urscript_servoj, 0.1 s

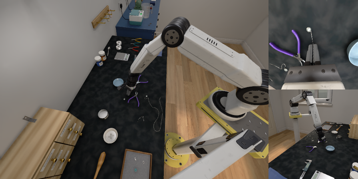R joints -23 68 86 41 29 62, 536 248 775, -8 31 -95, 97 25 0, 1. Camera 169 440 1435, 47 -31 -83, -56 -83 0
servoj([-0.4045, 1.1900, 1.5041, 0.7179, 0.5047, 1.0734])
rq_move(251)

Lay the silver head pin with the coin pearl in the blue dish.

servoj([-0.4096, 1.1678, 1.5659, 0.8132, 0.4386, 1.0968])
rq_move(255)
